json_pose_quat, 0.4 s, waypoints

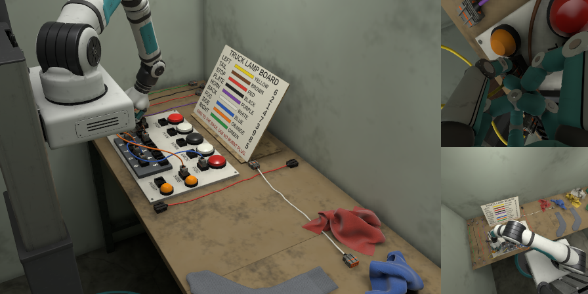R 292 447 47, -48 12 -87, 6 -98 -16, 15, tips 0 -19 150, 25 -9 108, -4 -6 133, -8 19 143, 20 6 93. Base. Camera -124 -1027 894, 41 73 -54, 87 -49 1
{"arm": {"position": [0.292, 0.447, 0.047], "rotation": [0.073, -0.965, -0.048, 0.246], "gripper": 0.015, "thumb": [0.000, -0.019, 0.150], "index": [0.025, -0.009, 0.108], "middle": [-0.004, -0.006, 0.133], "ring": [-0.008, 0.019, 0.143], "little": [0.020, 0.006, 0.093]}, "base": [0.000, 0.000, 0.000]}

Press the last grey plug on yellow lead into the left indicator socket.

{"arm": {"position": [0.292, 0.446, 0.048], "rotation": [0.072, -0.966, -0.044, 0.245], "gripper": 0.001, "thumb": [0.000, -0.001, 0.141], "index": [0.026, -0.008, 0.109], "middle": [-0.004, -0.006, 0.135], "ring": [-0.001, -0.002, 0.132], "little": [0.019, 0.007, 0.094]}}
